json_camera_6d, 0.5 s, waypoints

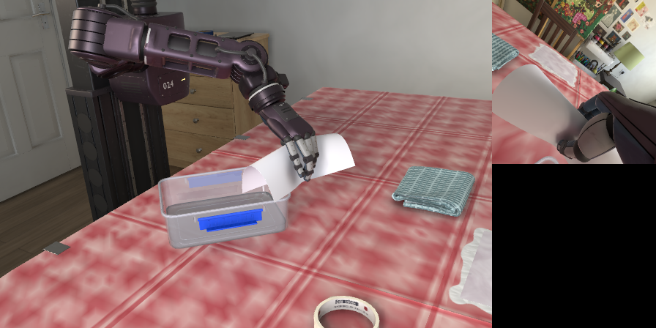R 92 5 825, 8 92 37, 68 22 -70, 19, tips 16 23 105, 18 55 105, 3 55 105, -11 79 102, -23 78 91. Camera 462, -6 -92 -39
{"arm": {"position": [0.092, 0.005, 0.825], "rotation": [0.731, -0.308, 0.609, 0.678, 0.223, -0.700], "gripper": 0.019, "thumb": [0.016, 0.023, 0.105], "index": [0.018, 0.055, 0.105], "middle": [0.003, 0.055, 0.105], "ring": [-0.011, 0.079, 0.102], "little": [-0.023, 0.078, 0.091]}}

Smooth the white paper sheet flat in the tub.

{"arm": {"position": [-0.050, -0.006, 0.875], "rotation": [0.950, -0.174, 0.260, 0.307, 0.350, -0.885], "gripper": 0.018, "thumb": [0.016, 0.024, 0.105], "index": [0.018, 0.055, 0.105], "middle": [0.003, 0.055, 0.105], "ring": [-0.011, 0.078, 0.102], "little": [-0.023, 0.079, 0.090]}}
